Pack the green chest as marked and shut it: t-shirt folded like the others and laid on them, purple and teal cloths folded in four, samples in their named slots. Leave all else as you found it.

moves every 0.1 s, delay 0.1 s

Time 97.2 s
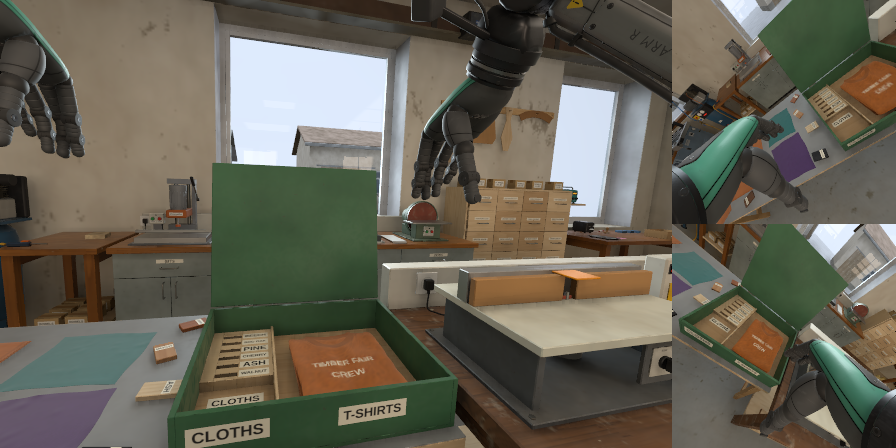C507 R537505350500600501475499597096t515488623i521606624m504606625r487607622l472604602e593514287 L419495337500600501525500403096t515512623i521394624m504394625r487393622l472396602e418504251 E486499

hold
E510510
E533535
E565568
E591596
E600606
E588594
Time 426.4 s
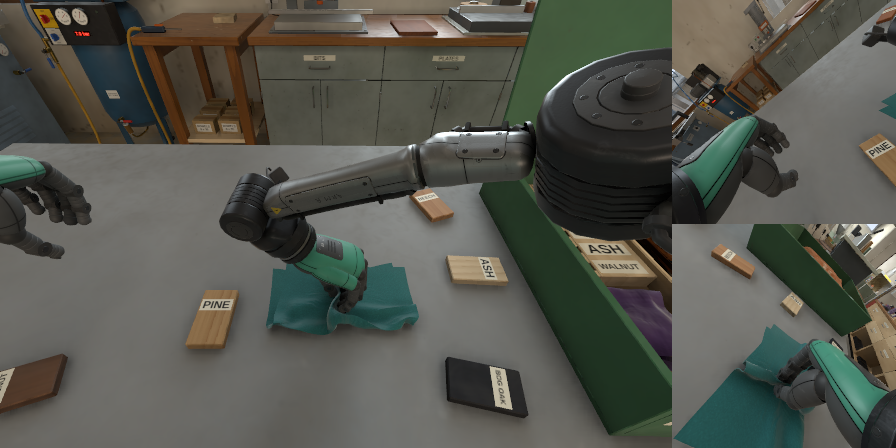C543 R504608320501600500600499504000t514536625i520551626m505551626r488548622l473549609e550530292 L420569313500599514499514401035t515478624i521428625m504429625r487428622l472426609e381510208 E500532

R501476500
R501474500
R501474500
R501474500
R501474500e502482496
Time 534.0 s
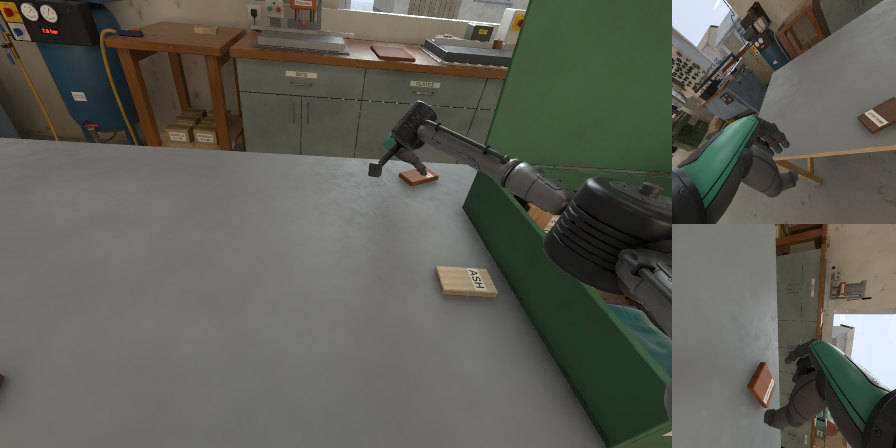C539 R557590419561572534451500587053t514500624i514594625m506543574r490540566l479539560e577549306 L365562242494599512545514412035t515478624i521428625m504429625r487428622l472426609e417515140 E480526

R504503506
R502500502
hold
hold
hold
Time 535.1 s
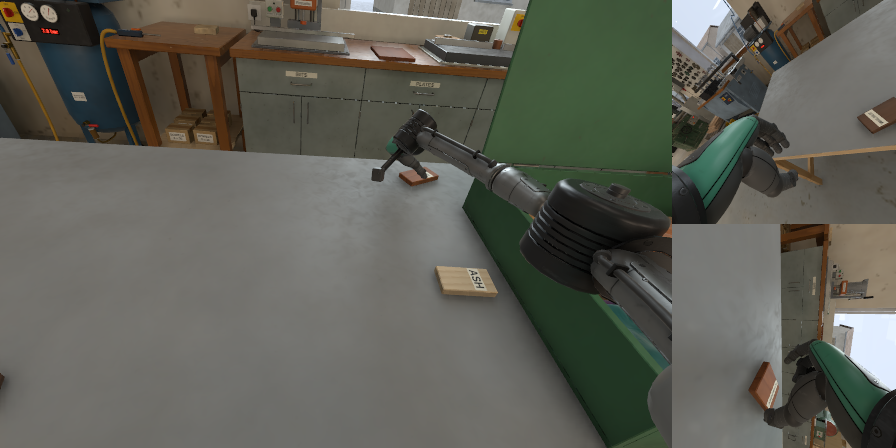C539 R559594423561571535451500587051t515501624i515592625m506543574r490540566l479539560e572551307 L365562242494599512545514412035t515478624i521428625m504429625r487428622l472426609e417515140 E480526

R499512500
R499512500
R500510500
R501508500
R501505500
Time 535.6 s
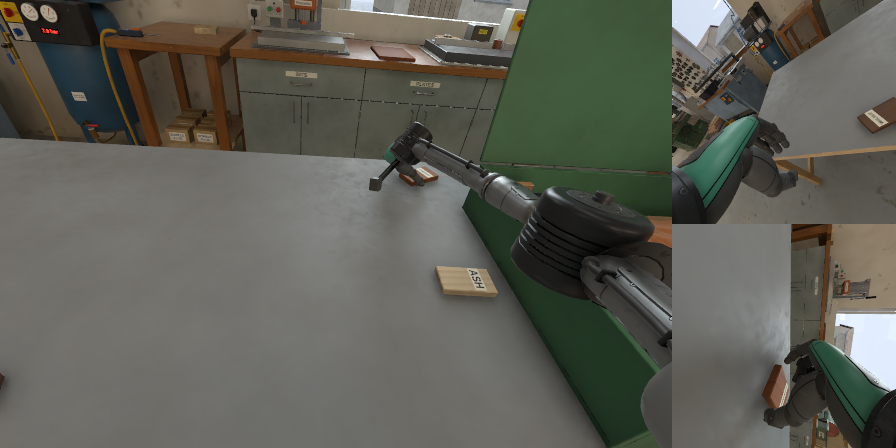C539 R559600423561571535451500587051t515502624i515592625m506543574r490540566l479539560e570553307 L365562242494599512545514412035t515478624i521428625m504429625r487428622l472426609e417515140 E480526

hold
hold
hold
Rt500507500i500494500
hold
Rt500507500i500494500
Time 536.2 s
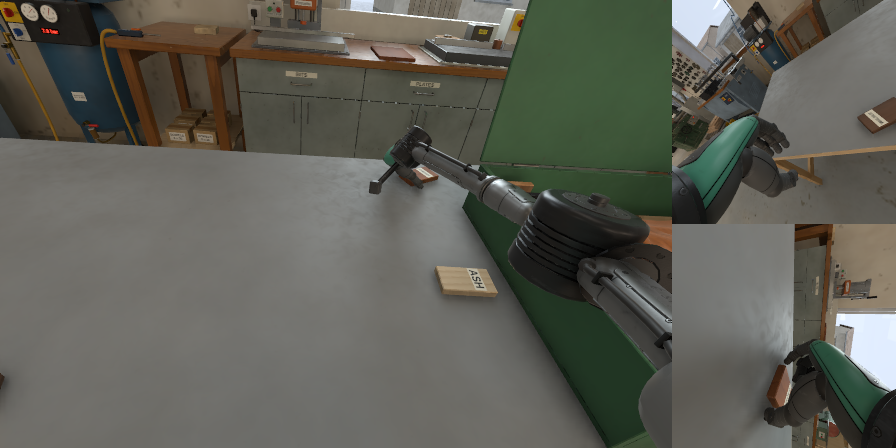C539 R559602423561571535451500587047t515505624i515589625m506543574r490540566l479539560e570554307 L365562242494599512545514412035t515478624i521428625m504429625r487428622l472426609e417515140 E480526

Rt500506500i500494500
Rt500505500i500494500
Rt500505500i500494500
Ri500495500
Rt500504500i500495500
Rt500508500i500492500m500500499r500500499l500500499
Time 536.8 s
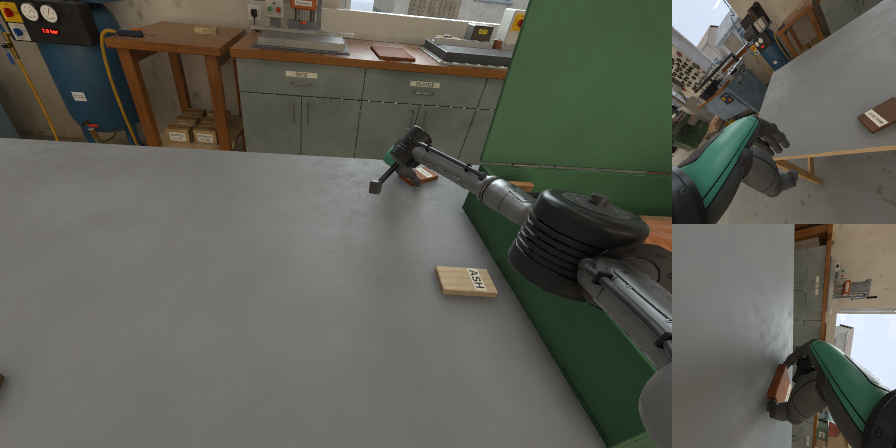C539 R559602423561571535451500587034t515513624i515580625m506543574r490540566l479539560e570554307 L365562242494599512545514412035t515478624i521428625m504429625r487428622l472426609e417515140 E480526

Rt501518498i501483498m500500497r500500497l500500497
Rt502526495i503475495l501500497
Rm500500497r500500497
Rt502527494i503473493m500500497r500500497l501501497
Rm500500497
Rm500500497r500500497l500500498
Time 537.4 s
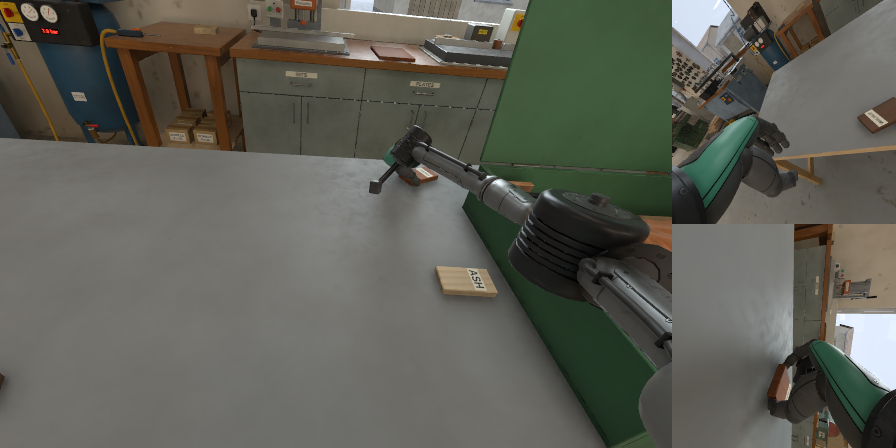C539 R559601423561571535451500587031t515515624i516579626m506544570r491540562l479539556e570554307 L365562242494599512545514412035t515478624i521428625m504429625r487428622l472426609e417515140 E480526

Ri502473494m500500497r500500497l500500498
hold
R500499499m500500497r499501498l500501498
R499493499
R498486498
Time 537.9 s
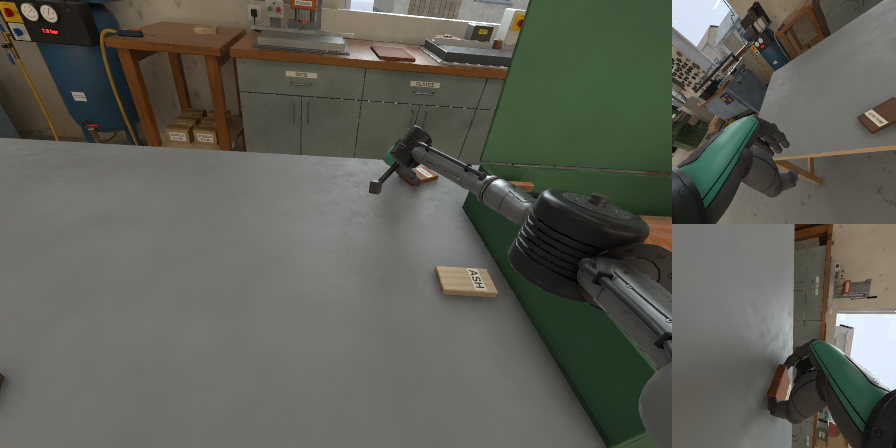C539 R559602423561571535451500587031t515515624i515578625m506544566r490540558l479540553e570554307 L365562242494599512545514412035t515478624i521428625m504429625r487428622l472426609e417515140 E480526

R495475496m500501498r500501499l500501499
R493469492e513485500
R489463487500502501500
R488461481499504502500r500501499l500501499
R485464474498507504500
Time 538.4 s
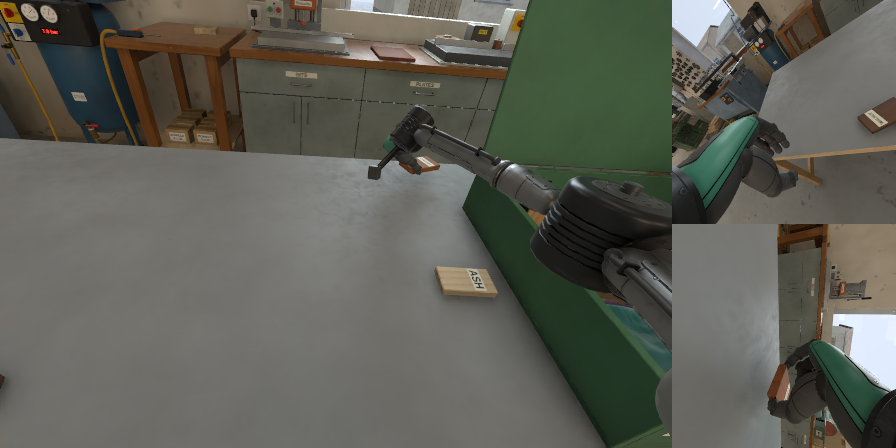C539 R556590420561571534452499588032t515515624i515578625m506545563r490541557l478541551e575549307 L365562242494599512545514412035t515478624i521428625m504429625r487428622l472426609e417515140 E480526

R484467469497509505500
R484472464496511507500
R485474463496512508500
R486477461496514509500
R487479460496515510500
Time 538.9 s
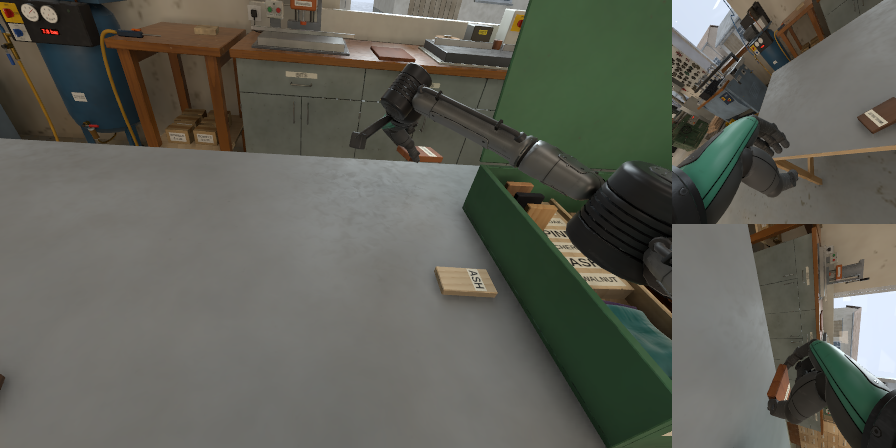C539 R548574404558578522465499594032t515515624i515578625m506545563r490542556l478542551e582544305 L365562242494599512545514412035t515478624i521428625m504429625r487428622l472426609e417515140 E480526

R491481461497516511500e508492498
R495483463497516511500e509492497
R499486466497516511500
R502486469498516512500
R505488472499517512500
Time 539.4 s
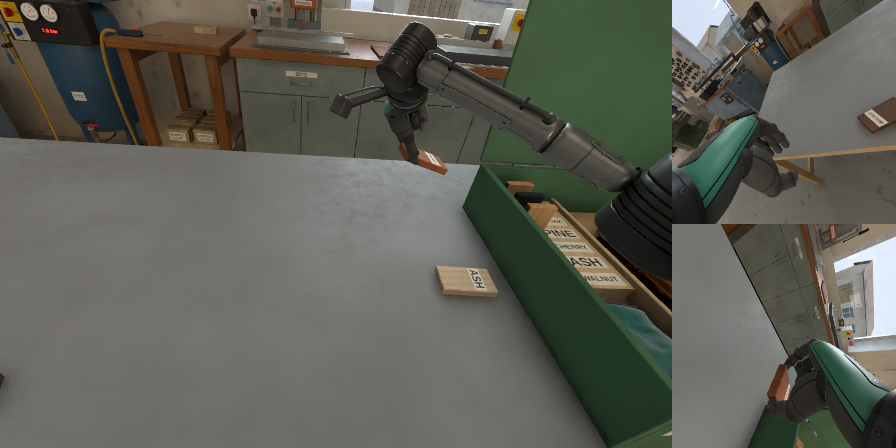C539 R544565384546589505491499600032t515515624i515578625m506545563r490542556l478542551e587540303 L365562242494599512545514412035t515478624i521428625m504429625r487428622l472426609e417515140 E480526

R507488474500517512500
R507489476500516511500
R508489478501516511500
R510490481501516512500
R511490483502516512500
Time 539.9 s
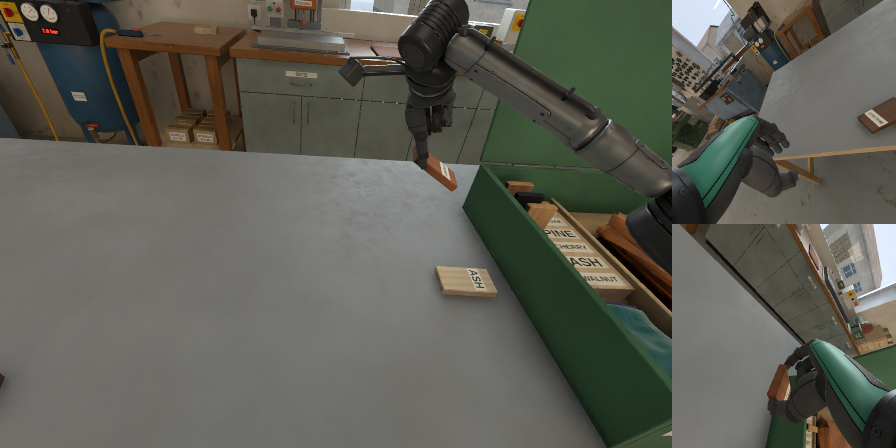C539 R546560371527596496518499598032t515515624i515578625m506545563r490542556l478542551e594540300 L365562242494599512545514412035t515478624i521428625m504429625r487428622l472426609e417515140 E480526

R512489485503516511500
R512489486504516511500
R513490487504516511500t500527495r500501500
R514491489504515510500
R515491490505515510500e514497489
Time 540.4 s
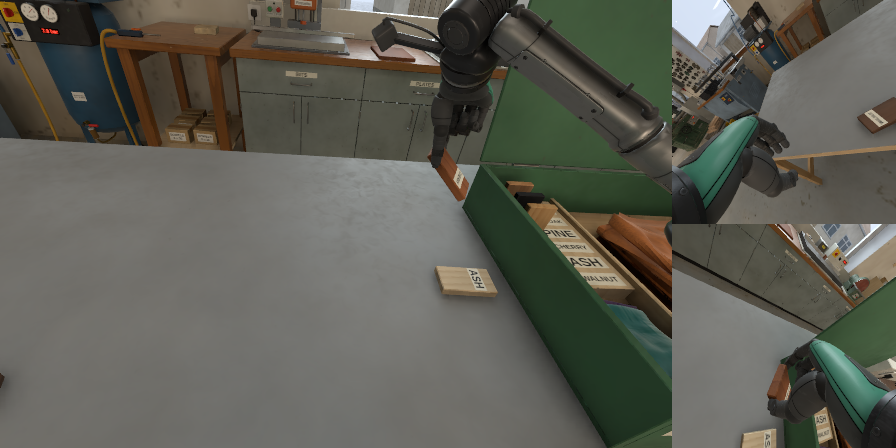C539 R551555364506600497544500590032t515515624i515578625m506545563r490542556l478542551e601541295 L365562242494599512545514412035t515478624i521428625m504429625r487428622l472426609e417515140 E480526

R516491491506515510500e516496487
R517491492507516509500
R518492493507516509500
R518493494507515509500t503527494
R520493494508515509500
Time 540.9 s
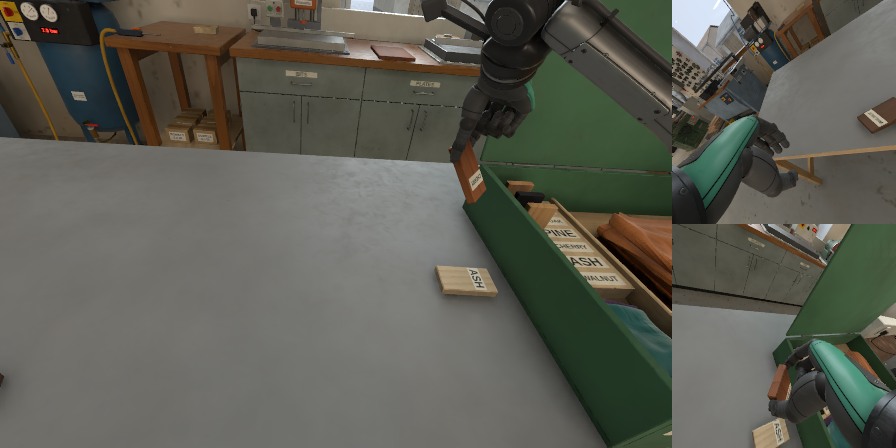C539 R559551360490599509567500575032t514514625i515578625m506545563r490543556l478542551e608540289 L365562242494599512545514412035t515478624i521428625m504429625r487428622l472426609e417515140 E480526

R522494494509515508500
R524494494509515507500
R525494495509515506500
R526494496510515506500
R529494496510515506500
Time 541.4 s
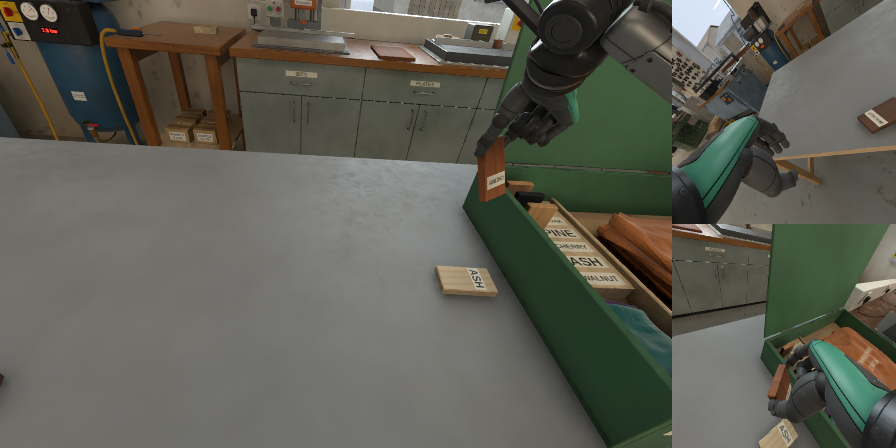C539 R570548358481594528584500555032t514515624i515578625m506545563r490543556l478542551e616539280 L365562242494599512545514412035t515478624i521428625m504429625r487428622l472426609e417515140 E480526

R531495495510515506500
R533494494511515505500
R535494494512516504500
R536494493512516503500
R537495493511515503500
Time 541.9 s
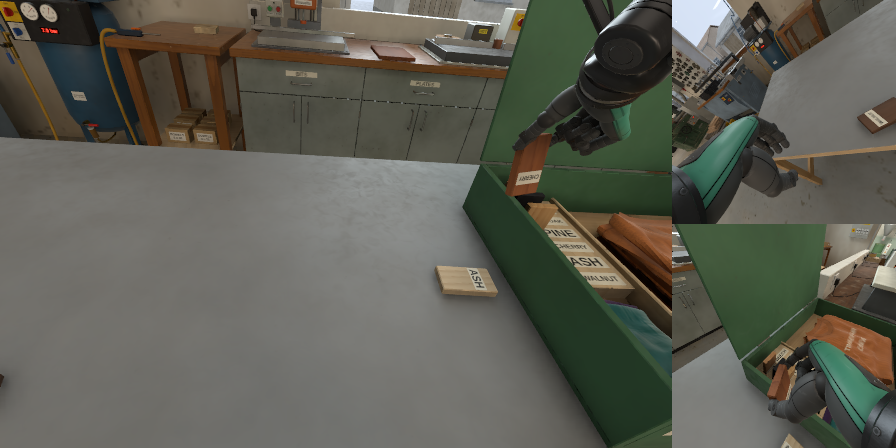C539 R585545356483585550595500531032t514515624i515578625m506545563r490543556l478542551e624536267 L365562242494599512545514412035t515478624i521428625m504429625r487428622l472426609e417515140 E480526

R538496492511515502500
R539500491511514502500
R532513491510512501500
R523526493507509500500e505496476
R511539496503505500500e503499485
